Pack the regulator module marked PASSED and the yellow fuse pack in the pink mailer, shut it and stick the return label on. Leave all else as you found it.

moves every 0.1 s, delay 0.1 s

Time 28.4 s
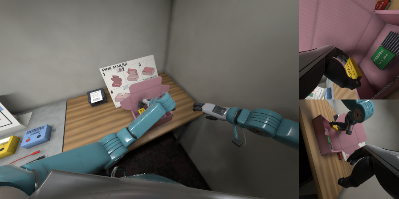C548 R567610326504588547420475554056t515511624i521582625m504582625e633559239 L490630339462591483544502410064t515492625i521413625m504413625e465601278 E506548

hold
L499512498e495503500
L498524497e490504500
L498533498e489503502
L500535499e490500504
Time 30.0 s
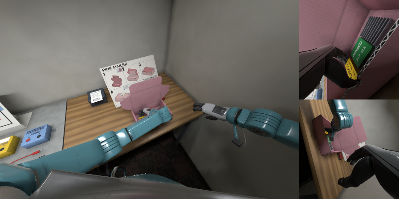C548 R567610326504588547420475554056t515511624i521582625m504582625e633559239 L490652338462591483544502410069t514495625i520412625m504410625e460601281 E506548

Lt500502500i501496500
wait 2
Li501498500
hold
L500498500
L500488500e495496508
L500475501i500501500e490492515
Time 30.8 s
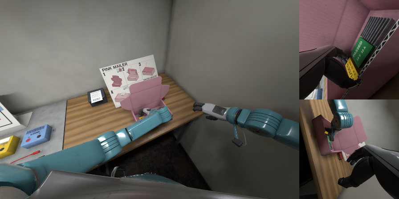C548 R567610326504588547420475554056t515511624i521582625m504582625e633559239 L490652338462591483544501410075t514497625i522406626m504408625e460601281 E506548

L500466501e490491516
L500463499t501499500i499502500m500503500e500499501
L496462497500503500500t501494500i500507500m500505500e510512479
L488464493501507500500t501491500i500510500m500505500e507519469
L471473486503515500500t500497500i500504500m500505500e480525466
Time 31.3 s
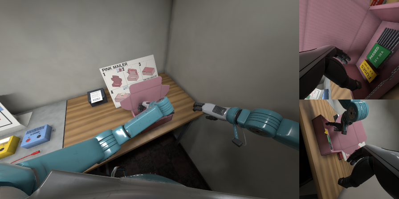C548 R567610326504588547420475554056t515511624i521582625m504582625e633559239 L489633338463592485541501409068t515495625i521411626m504412625e458601282 E506548

L457483479504522500500t500497500i500504500m500505500e450527467
L449489474504527500500t500501500i500501500m500501500e430522468
L449490473505528500500t500495500i500505500m500501500e420512467
L450490476505529500500t500498500i500502500m500502500
L453491481505529500500t500496500i500503500
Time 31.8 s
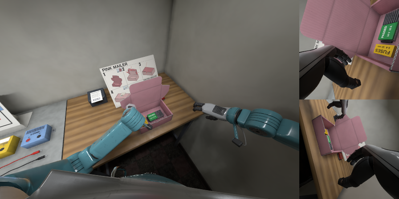C548 R567610326504588547420475554056t515511624i521582625m504582625e633559239 L466625327463592509499509400058t515490625i521418626m504416625e432612265 E506548

L457490489505529500500t500500499i500499500
L461489498505528499500
L466489508504528499500t500501500i500499500
L470489516504529499500
L476489526504529499500
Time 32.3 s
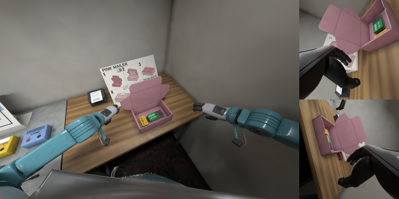C548 R567610326504588547420475554056t515511624i521582625m504582625e633559239 L446619326475591534449518416056t515489624i521418626m504418625e389595250 E506548

L481489533505529499500
L486489538505526499500
L489491539504523498500
L491491538503520498500
L492491535503517499500
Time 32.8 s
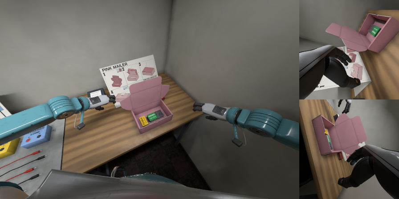C548 R567610326504588547420475554056t515511624i521582625m504582625e633559239 L438614344496588548417524450056t515489625i521418626m504418625e372567257 E506548

L494493527503513499500
L498497514
L501499503500503499500
L501500499500501500500
hold
